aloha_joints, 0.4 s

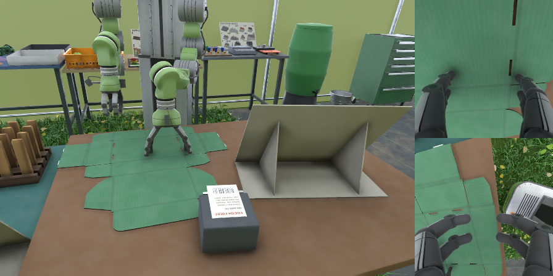R joints -26 -15 61 75 65 -155 -106, 449 -21 90, 10 3 -99, -94 -31 -10, 40, tips 18 -28 130, 18 28 131, -18 28 131, -18 -28 131. L joints 2 -5 57 56 41 -124 -30, 551 228 23, 12 5 -99, -34 94 0, 109, tips 16 65 149, 18 -60 151, -18 -72 147, -18 74 147. Torso joints 659. Base. Camera 1322 499 486, -88 -15 -45, -19 98 3
[0.041, -0.095, 0.987, 0.971, 0.712, -2.165, -0.516, 0.86, 0.016, 0.065, 0.149, 0.018, -0.060, 0.151, -0.018, -0.072, 0.147, -0.018, 0.074, 0.147, -0.455, -0.268, 1.072, 1.315, 1.140, -2.705, -1.858, 0.32, 0.018, -0.028, 0.130, 0.018, 0.028, 0.131, -0.018, 0.028, 0.131, -0.018, -0.028, 0.131, 0.659, 0.000, 0.000, 0.000]

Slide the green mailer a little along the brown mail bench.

[-0.053, -0.215, 1.041, 1.028, 0.673, -2.149, -0.322, 1.00, 0.018, 0.074, 0.147, 0.018, -0.073, 0.147, -0.018, -0.074, 0.147, -0.018, 0.074, 0.147, -0.457, -0.265, 1.069, 1.314, 1.137, -2.703, -1.858, 0.32, 0.018, -0.028, 0.130, 0.018, 0.028, 0.131, -0.018, 0.028, 0.131, -0.018, -0.029, 0.131, 0.660, 0.000, 0.000, 0.000]
